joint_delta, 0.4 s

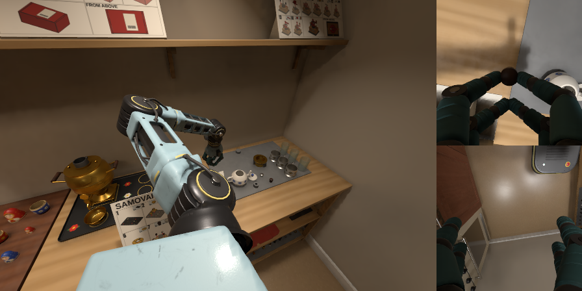R joints 25 128 -16 103 -54 94 90, 330 -478 1267, 0 0 -100, 0 100 0, 112, tips 19 -66 131, 19 66 131, -19 66 131, -19 -66 131. L joints 62 127 -94 104 -90 60 -1, 159 653 996, -5 16 -99, 94 34 1, 14, tips 19 15 130, 19 -15 131, -19 -5 127, -19 5 127. Torso joints 801. Base. Head 78 36. Camera 68 86 1518, 17 79 -59, 98 -21 0

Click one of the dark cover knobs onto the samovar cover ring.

L494542480493520490487486t500487496i500523489m500509495r500491495 B500500500
